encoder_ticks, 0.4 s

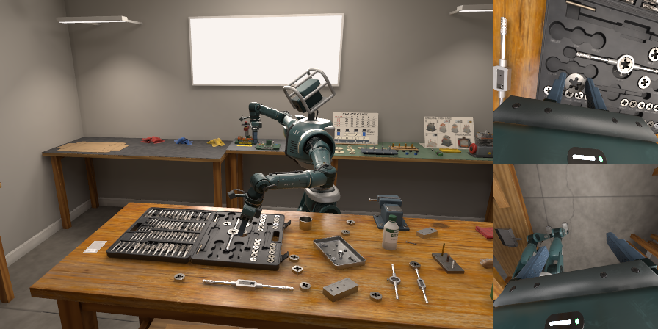R joints 137 88 -111 126 107 -109 41, 301 -368 241, 0 1 -100, 0 -100 -1, 110. L joints 38 81 -30 66 91 -79 147, 442 633 115, 32 -9 -94, -24 -97 1, 37. Torso joints 452. Base. Camera 506 1869 756, -6 -95 -29, -100 7 -1
3601,3049,786,3483,3268,805,2513,110,2481,2969,1703,2799,3085,1155,3715,37,452,0,0,2048

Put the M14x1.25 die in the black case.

3601,3050,786,3483,3268,805,2512,110,2663,2785,1679,2687,2945,1045,3554,27,452,0,0,2048
